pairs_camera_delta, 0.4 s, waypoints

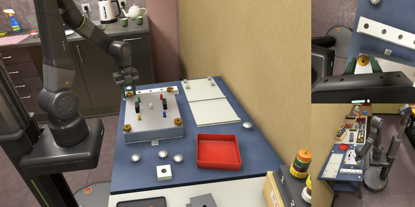R -131 -48 1078, 10 83 54, 90 -31 31, 42. Base. Camera 608, -10 -83 -54

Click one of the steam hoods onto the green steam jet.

position x=-6 y=-36 z=-5 rotation rx=-2.0 ry=-15.8 rz=-10.3 grip=+10 | base forward=+0 left=+0 turn_left=+0.0
